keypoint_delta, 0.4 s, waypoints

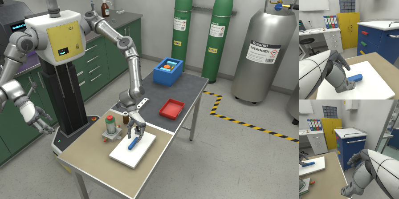R -477 707 735, 50 85 18, 35 0 -94, 74, tips 11 6 134, 25 96 136, 7 97 135, -11 44 71. L -83 859 788, -25 86 -45, -88 0 48, 22, tips 14 -24 134, 17 -77 135, 7 -47 81, -11 -43 71. Base. Camera 937, 0 60 80, 100 0 0

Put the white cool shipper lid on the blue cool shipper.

R500500500t500500500i500500500r500500499 L500503501504499497496499501t500498500i500501500m500500500r500500501 B500500500
